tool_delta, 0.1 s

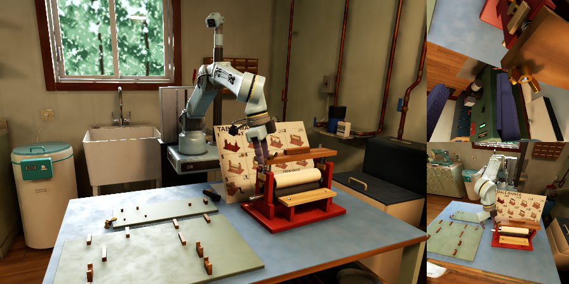R 156 220 768, 25 96 -10, 40 -1 92, 56. Base. Camera 454, 0 23 97, 100 -1 0

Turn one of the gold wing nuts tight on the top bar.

R512517497500500500500 B500500500
